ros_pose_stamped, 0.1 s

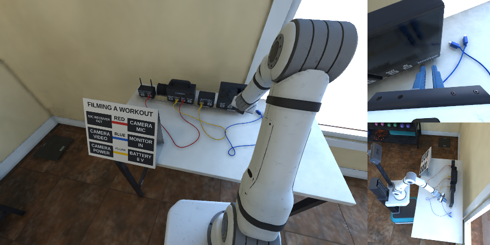R 638 -126 943, 62 -25 -74, -43 -90 -5, 13. Base. Camera 2 155 1520, 66 4 -75, 6 -100 0
pose: {position: {x: 0.6384, y: -0.1256, z: 0.9434}, orientation: {x: 0.908, y: -0.218, z: 0.353, w: 0.055}}
gripper: {position: 0.0135}
base: {forward: 0.0000, left: 0.0000, turn_left: 0.000}

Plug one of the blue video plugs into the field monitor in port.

pose: {position: {x: 0.6376, y: -0.1794, z: 0.9392}, orientation: {x: 0.895, y: -0.245, z: 0.368, w: 0.056}}
base: {forward: -0.0001, left: 0.0000, turn_left: 0.000}
